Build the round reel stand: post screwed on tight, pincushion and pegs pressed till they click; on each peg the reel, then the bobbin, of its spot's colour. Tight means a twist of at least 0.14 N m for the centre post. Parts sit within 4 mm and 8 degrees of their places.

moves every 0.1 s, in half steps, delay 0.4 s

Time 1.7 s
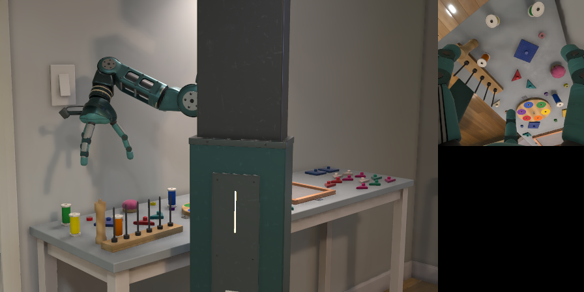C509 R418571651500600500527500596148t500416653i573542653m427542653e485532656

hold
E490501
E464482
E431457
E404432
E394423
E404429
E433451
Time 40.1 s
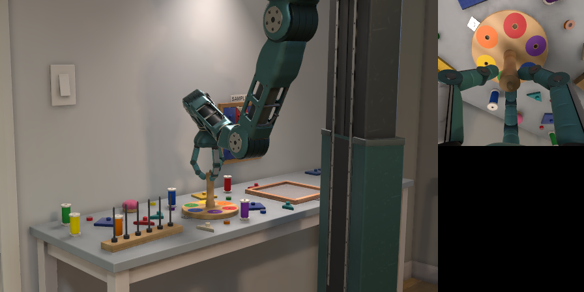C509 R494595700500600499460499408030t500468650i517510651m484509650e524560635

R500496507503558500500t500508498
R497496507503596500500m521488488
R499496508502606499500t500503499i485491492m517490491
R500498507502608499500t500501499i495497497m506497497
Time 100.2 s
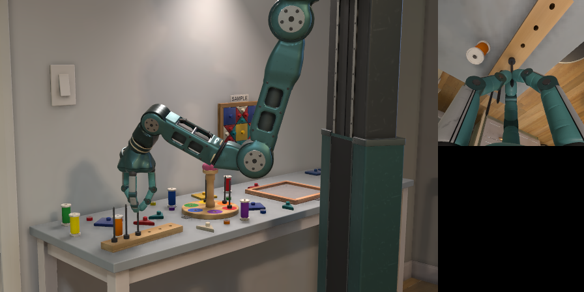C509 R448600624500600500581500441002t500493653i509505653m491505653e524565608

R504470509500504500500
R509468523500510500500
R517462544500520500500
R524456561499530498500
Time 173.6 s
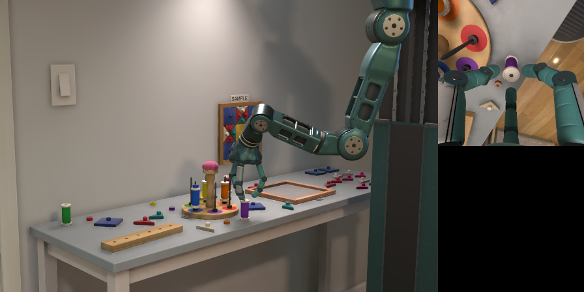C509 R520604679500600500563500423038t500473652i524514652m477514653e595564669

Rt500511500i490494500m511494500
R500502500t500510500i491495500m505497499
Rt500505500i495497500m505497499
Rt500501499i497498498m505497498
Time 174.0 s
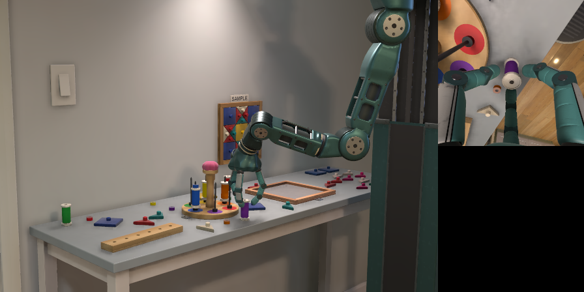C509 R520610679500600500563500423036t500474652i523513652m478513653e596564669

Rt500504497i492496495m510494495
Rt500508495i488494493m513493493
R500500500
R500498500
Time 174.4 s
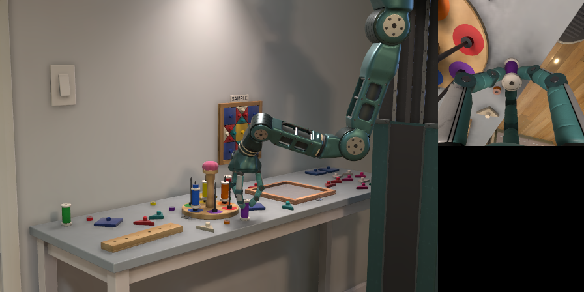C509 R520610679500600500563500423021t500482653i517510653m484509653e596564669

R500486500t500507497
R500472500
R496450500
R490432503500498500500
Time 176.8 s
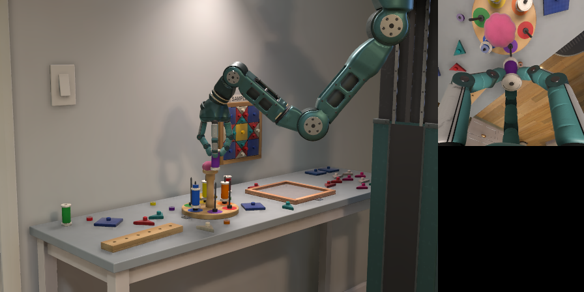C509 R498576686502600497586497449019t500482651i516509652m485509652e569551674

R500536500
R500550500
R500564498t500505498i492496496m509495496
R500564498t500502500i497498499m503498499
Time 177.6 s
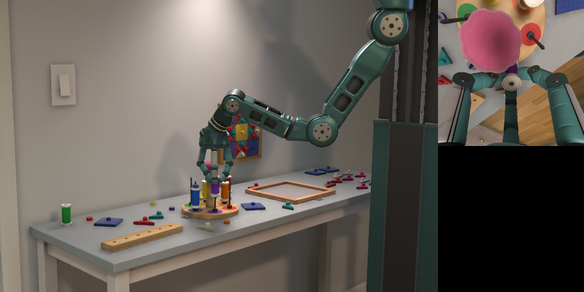C509 R498597685502600497586497449020t500482652i517510652m485509653e576556674

Rt500496500i504502500m497502500
Rt500497500m496502500
Rm496502500
R500496500t500498501
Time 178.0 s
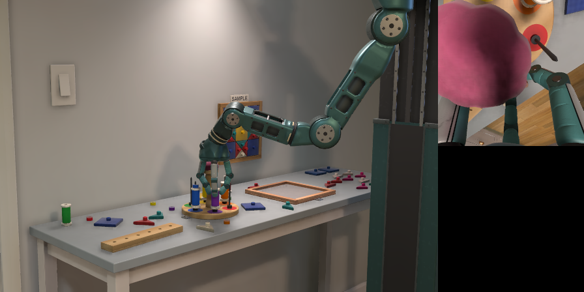C509 R498604685502600497586497449025t500480652i518511652m483510653e577556674

R500486500
R500470500t500496501i502501500m498501500
R502446502500498500500m498501500
R504426504500496500500t500498500i502501500
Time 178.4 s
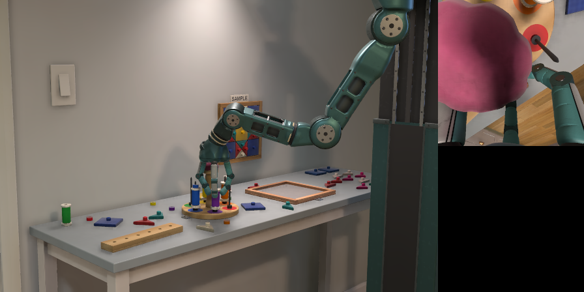C509 R498604685502600497586497449032t500476652i521512652m479512653e577556674

R507412511500498500500
R511408525500504500500
R515424545502512500500
R517448564502518500500
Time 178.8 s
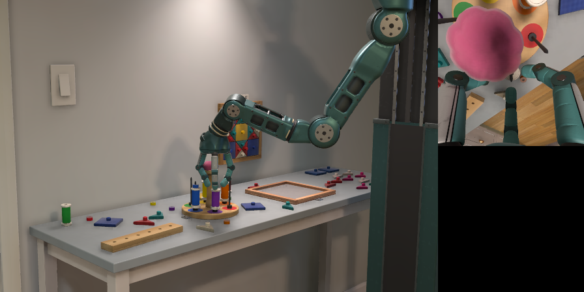C509 R499593686501600497587497450037t500473653i523513652m477513653e576555674

R519478584500520500500
R517502597500522500500
R515518599502522500500
R513526599502518500500
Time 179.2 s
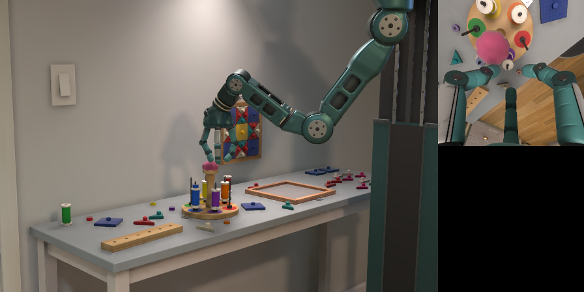C509 R502577695501600498583498444038t500473653i524514652m476514653e572553678

R511534597502516500500
R509538596502514500500
R509538596502512502500
R507538596502510502500
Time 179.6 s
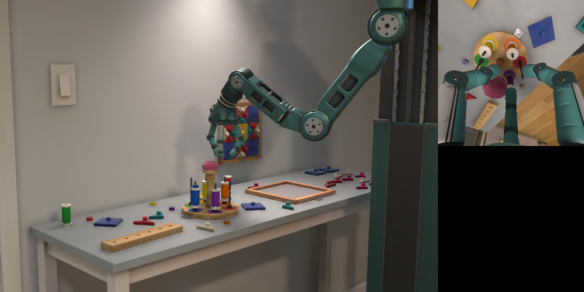C509 R505579716500600498573498432038t500473653i524514652m476514653e573552686

R506540594502508502500
R504542592502506502500
R504540592502504500500
R504540590502504500500
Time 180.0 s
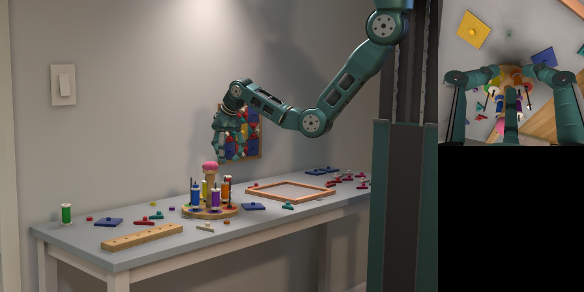C509 R507588737500600499566499425038t500473653i524514652m476514653e574550695

R503536578
R501530562
R501522542
R499516524
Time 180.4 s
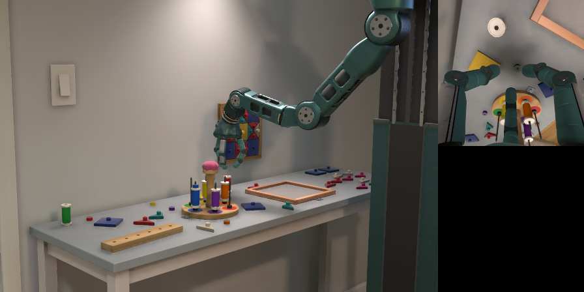C509 R508597757500600499563499423038t500473653i524514652m476514653e572544705

R499508510
hold
hold
R499508506
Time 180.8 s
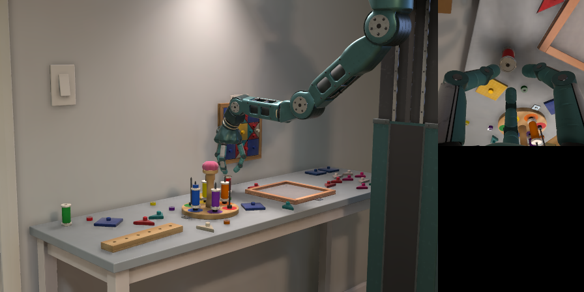C509 R508602767500600499563499422038t500473653i524514652m476514653e570538712

R499516512
R499522510
R498528504
R500526500
R500520500t500503500i498499500m503498500
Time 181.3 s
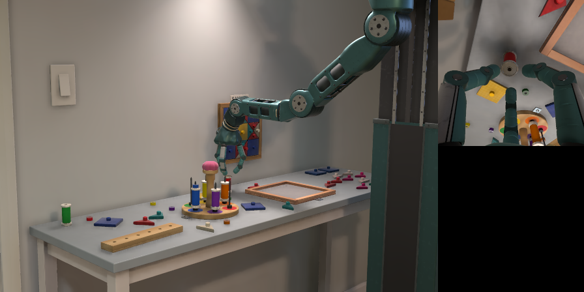C509 R508604769500600500563500422038t500473653i524514652m476514653e569537713

R500510500502500502500t500509500i493496500m508495500
R500504500t500512500i490494500m511494500
Rt500502499i498499499m503498499
R498500500t500505497i493496497m507496496
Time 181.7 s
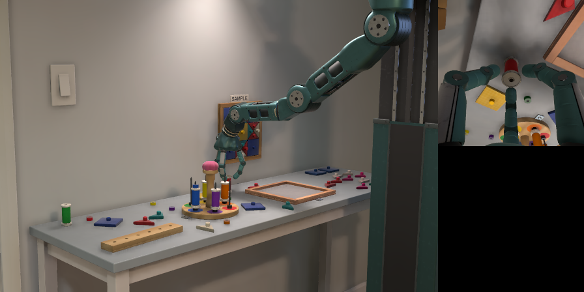C509 R508609769500600500563500422038t500473653i524514652m477514653e567534715

Rt500508496i490494495m511494494
Rt500510497i489493495m512493495
Rt500507498i491495496m509495496
Rt500505498i493496497m507496497
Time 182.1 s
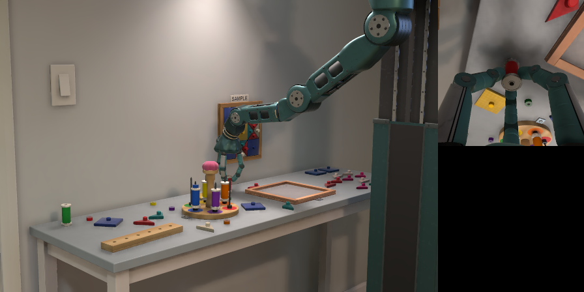C509 R508610770499600500563501422023t500481652i518510652m483510653e567534714

R502496500
R502484500
R500472500
R500464496
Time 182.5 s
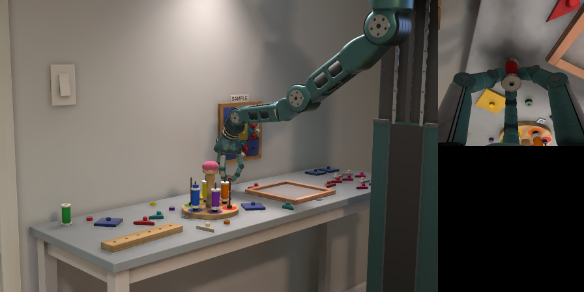C509 R507610770499600500563501422019t500483652i516509652m485509652e567534714

R503464488
R504464467
R508462443
R511456420t500506498i492496497m508496496
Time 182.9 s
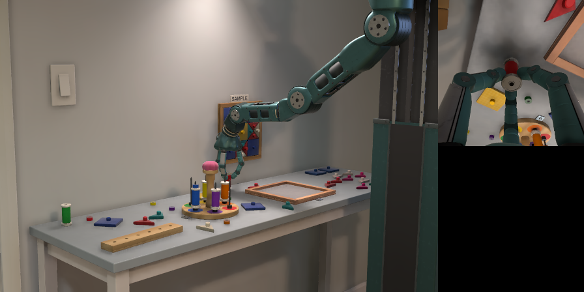C509 R507606770499600501563501422020t500482652i517510652m485509652e569537713

R514452406t500507497i491495496m509495495
R511448402500502498500t500508497i490494495m510494495
R507446405500504498500i489494495m511494495
R501444405498506500500i489494495
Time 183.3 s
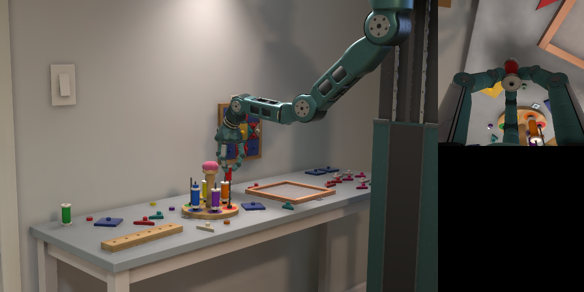C509 R509598761499600501563501422020t500482652i517510652m485509652e574546705

R495446404498508500500i489494495
R493452400500508498500t500508496
R490456396500506498500
R492462394
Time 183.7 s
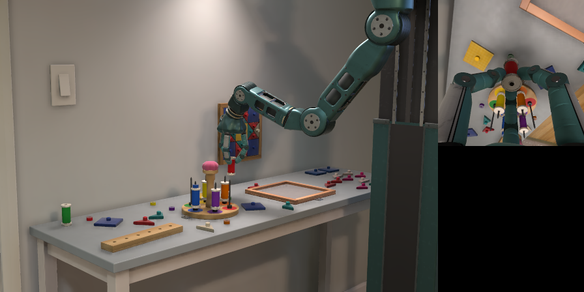C509 R511586740499600501562502421019t500483652i516509652m485509652e576552694

R497466398498504500500
R498474410
R500480424
R500490446t500506497i491496495m509495495
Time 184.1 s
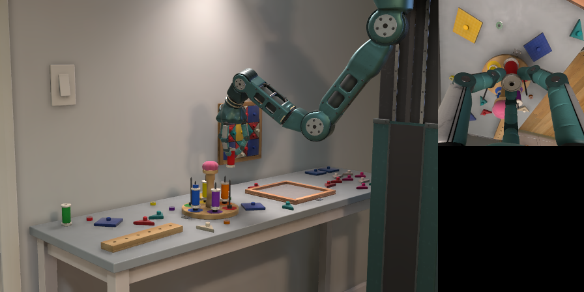C509 R510576718499600501558502418019t500483652i516509652m485509652e574553684

R498496466t500505498i493497497m508496496
R500500484i493497497m508496496
R500500496i492497497m508496497
Ri492496497m508497497
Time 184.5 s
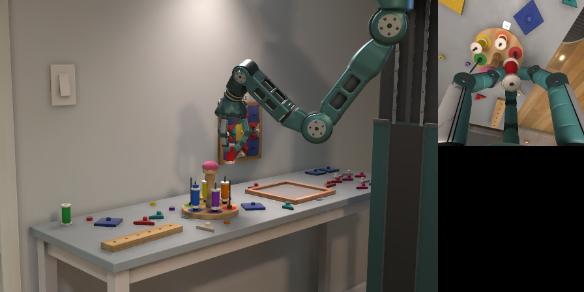C509 R509571699498600501556502417019t500483652i516509652m485509652e573553677

hold
R500502500
R500514498498500498500
R498528498496500496500
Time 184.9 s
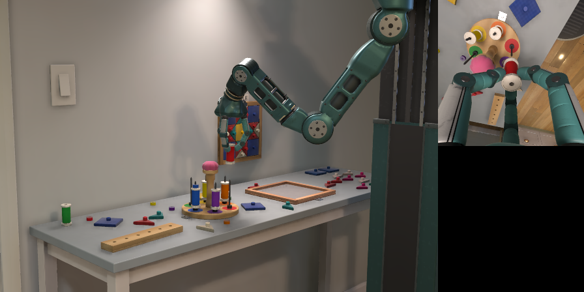C509 R509571696499600501556501417020t500482652i517510652m485509652e572553676

R498542500496500496500
R500550500
R500544500
R500534500
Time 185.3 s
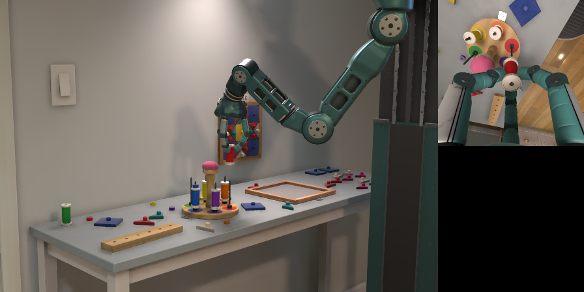C509 R509573696500600499556500417020t500482652i516509652m485509653e573554676

R502530500
R502536502
R500552502
R500564500t500504498i494498497m506497497
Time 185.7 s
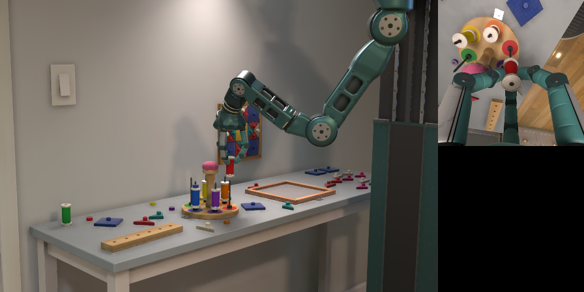C509 R509582696501600498556498417020t500482652i516509652m485509653e576556676

R500564500t500501499i498499499m502499499
R502556500t500499500i501500500m499500500
R502540500t500499500i501501500m499501500
R500526500t500498500i502501500m498501500
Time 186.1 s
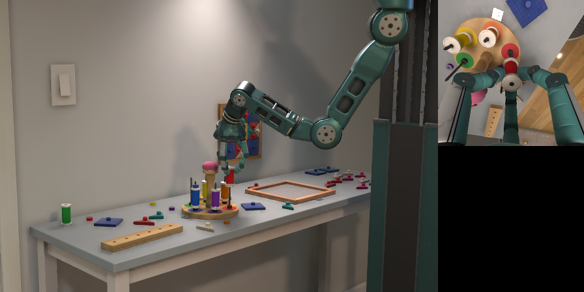C509 R509592696501600498556498417020t500482652i516509652m485509653e580558675

R500512500t500498500i502501500m498501500
Rt500495500i504502500m495503500
hold
R500500500
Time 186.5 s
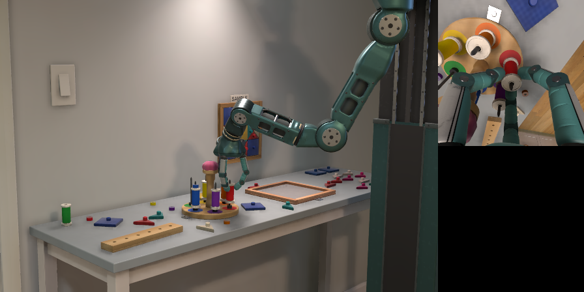C509 R509603696501600498556498417023t500481652i518510652m483510653e583559675

R500498500
R500486500t500499500
R500472500t500501500i498499500m502499500
R505456493500494500500t500503499i496498498m505497498
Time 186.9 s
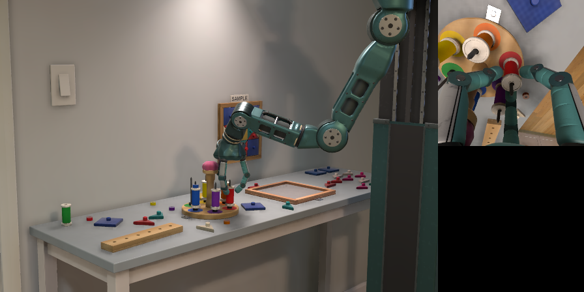C509 R509604696501600498556498417032t500476652i521512652m479512653e583559675

R512446481500488500500t500501500i498499500m502499500
R516456460500484500500t500502500i497498499m504498499
R517478440502480500500t500500501i501500501m499501501
R510510424502476500500
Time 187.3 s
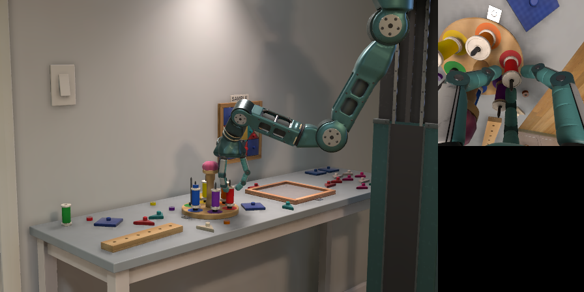C509 R509600696501600498557498418032t500476652i521512652m479512653e582559675

R499536416502476500500
R487556423500478500500
R481566436500480500500
R479566456500484500500
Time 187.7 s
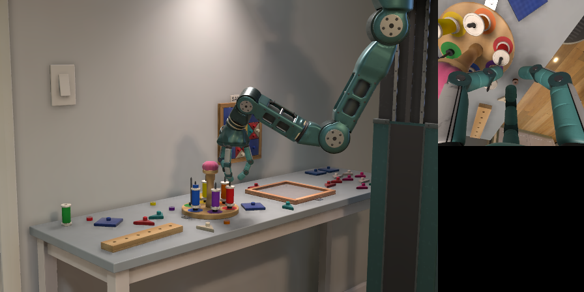C509 R512592686500600499567499426027t500478652i519511652m482511652e586561671

R481558472500488502500
R488544485
R495528494
R500512500
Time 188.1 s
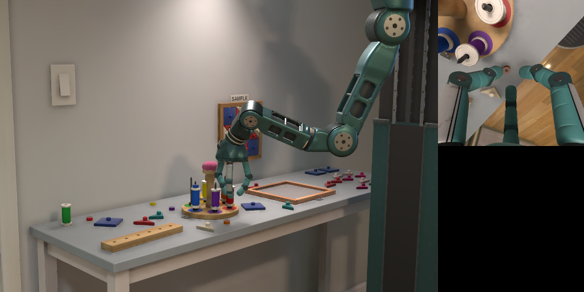C509 R510605671501600500578500438029t500477653i520511652m480511653e587561667

R500504502500498500500
hold
R500500500
hold
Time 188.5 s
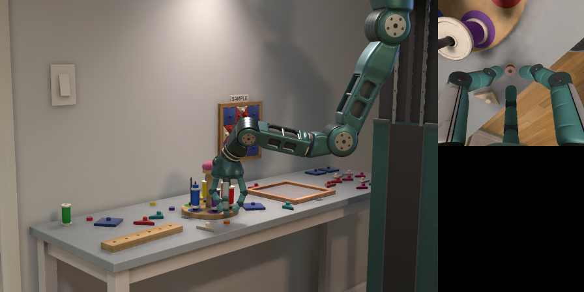C509 R507613668500600501581500441029t500477653i520511652m480511653e587561666

R500508498
R498516496
R498522496498500502500
R498526498
R500524500
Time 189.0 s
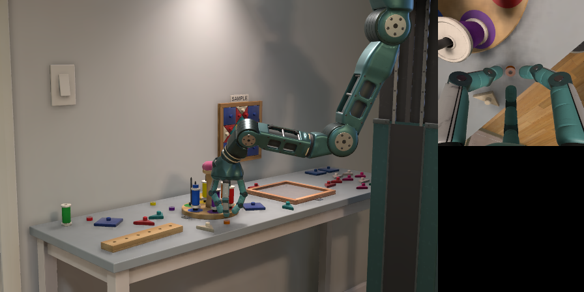C509 R507614668500600501581500442029t500477653i520511652m480511653e587561666

R500518500t500503500i498499500m503498500
R500510500t500505500i496498500m505497500
Rt500505500
R500504500t500505500i496498500m505497500
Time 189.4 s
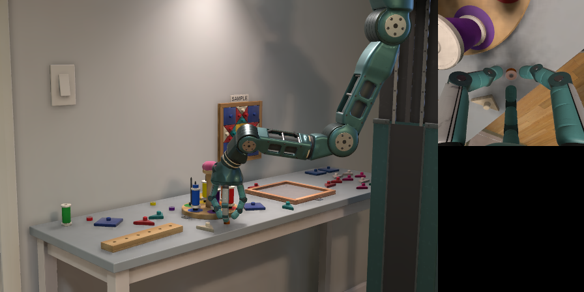C509 R507619668500600500581500442029t500477653i520511652m480511653e587561666

Rt500505500i496498500m505497500
Rt500505500i496498500m505497500
Rt500502498i497498498m504498498
Rt500505497i493496496m508496496
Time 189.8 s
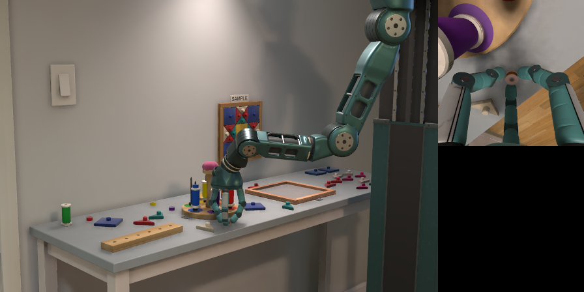C509 R507620667499600500581500442020t500482653i517510652m484509653e587561666

Rt500508495i489494493m512493493
R502502502t500509496i489494494
R502488502m511494494
R502470502
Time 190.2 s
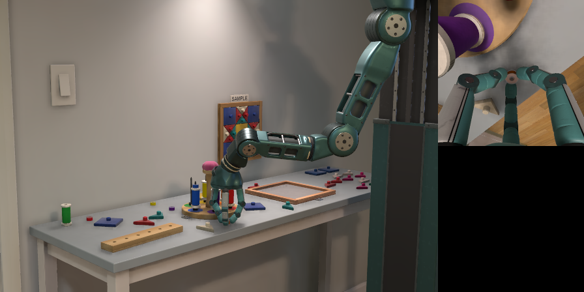C509 R507620667499600499581500442017t500484653i515509653m486508653e587561666

R506448503500504500500
R515434510500506498500
R537436526500508498500
R559446542502512500500
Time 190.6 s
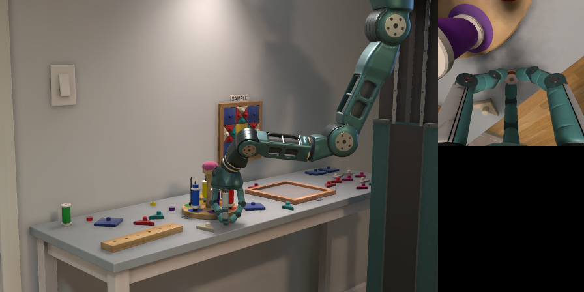C509 R507618668499600500581500441015t500485652i515508652m487508652e587561666

R565458545500514500500
R559466540500512498500
R541476526500510498500
R524484515502510498500
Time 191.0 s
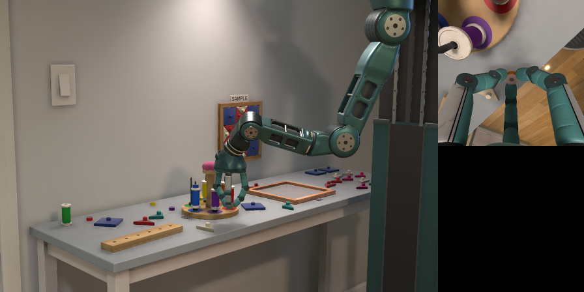C509 R513606672499600500578500437015t500485652i515508652m487508652e592563668

R511494507
R502498502500502500500
hold
hold
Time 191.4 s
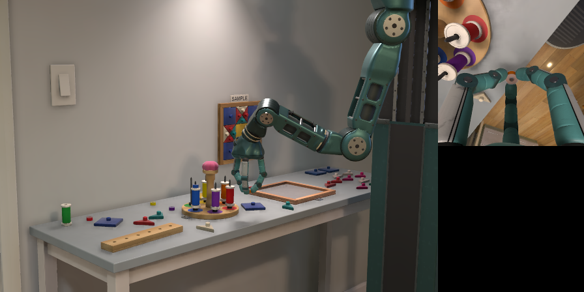C509 R524599679499600499572500431015t500485652i515508652m487508652e598565670

hold
B505500499
B513500496
B522500493
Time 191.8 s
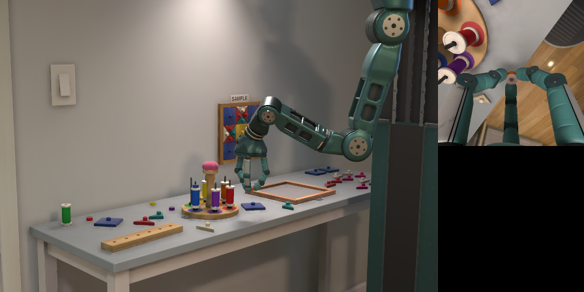C509 R524598679499600500571500429015t500485652i515508652m487508652e599565670

B531500490
B540500487
B547499485
B553499483
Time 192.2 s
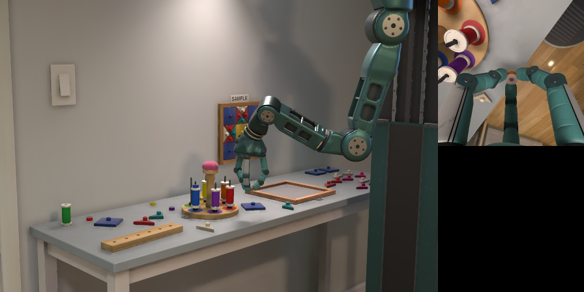C509 R522598678499600500570500429015t500485652i515508652m487508652e595565667

B559499482
B563499481
B567499479
B569499478
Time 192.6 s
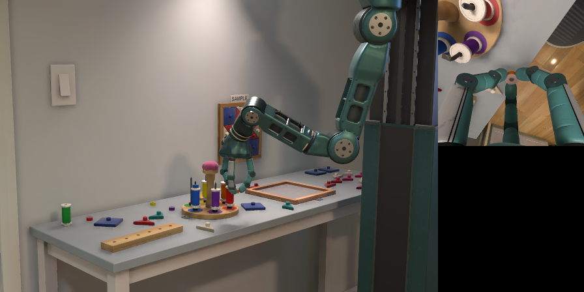C509 R509598669499600500567500426015t500485652i515508652m487508652e580565654

B570498478
B569498478
B568499480
R502500501 B565499481
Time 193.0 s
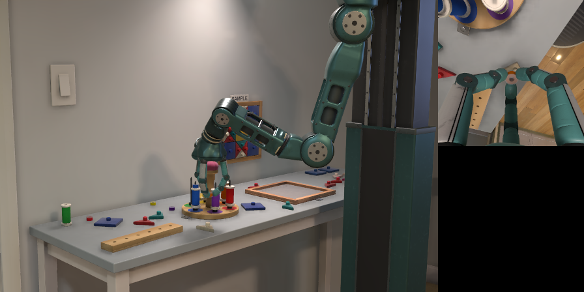C509 R488598657499600500563500422015t500485652i515508652m487508652e558565637

B560499481
B555499482
B549499485
B542499487
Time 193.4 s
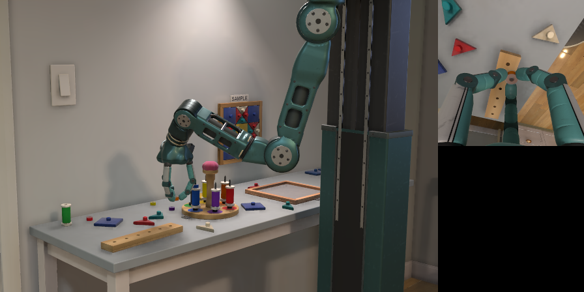C509 R465598645500600500558500418015t500485652i515508652m487508652e534565622

B534499490
B526499493
R503498501 B517500496
B508500499
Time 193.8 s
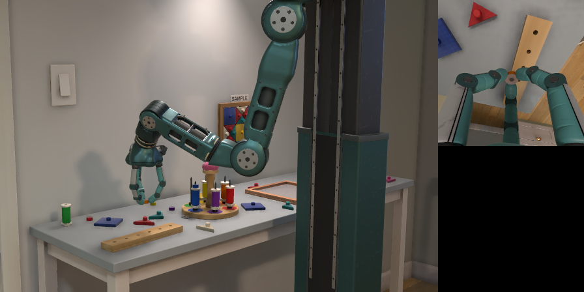C509 R447598638500600500553500415015t500485652i515508652m487508652e516565611

hold
hold
hold
hold
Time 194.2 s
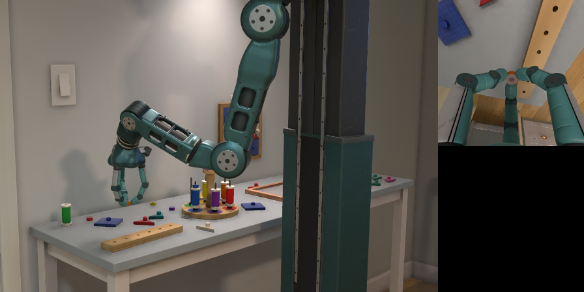C509 R439598634500600500552500414015t500485652i515508652m487508652e509565607

hold
R507492508500504500500 B500500500
R518484519500508500500
R531476538500516500500
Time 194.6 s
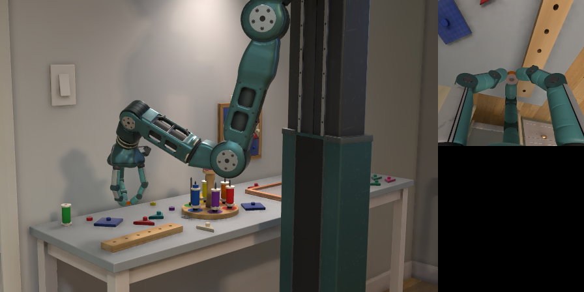C509 R439598635499600500552500414015t500485652i515508652m487508652e509565607

R545470552500522500500
R556466565500528500500
R563464571500532500500
R564464574500532500500
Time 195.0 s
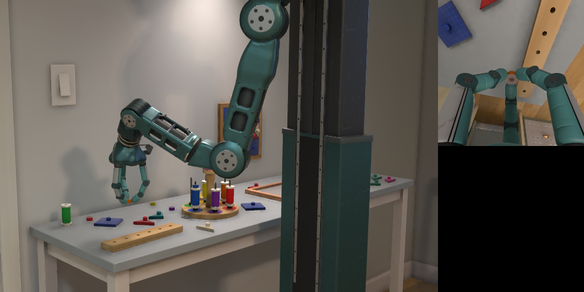C509 R442596637499600500548500412015t500485652i515508652m487508652e510565608

R564466574501532497500
R564468574501532497500
R566468574502534499500
R566470574502534499500i491495495m512493493
